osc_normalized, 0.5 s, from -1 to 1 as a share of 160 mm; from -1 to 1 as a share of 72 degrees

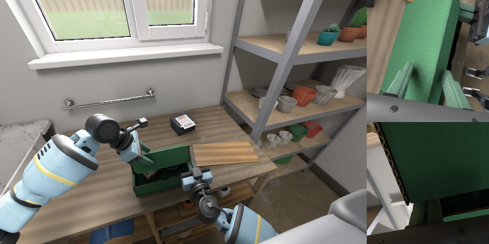R 531 -161 110, 100 -1 3, 1 100 0, 2. L 540 -1 173, 9 -48 -88, -100 -3 -9, 49. Base. Camera 162 -25 627, 74 -23 -63, -29 -96 0

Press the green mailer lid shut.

[0.000, -0.003, -0.001, -0.001, 0.001, 0.001, 0.99, 0.002, -0.003, -0.005, -0.003, 0.003, -0.005, 0.15, 0.000, 0.000, 0.000]
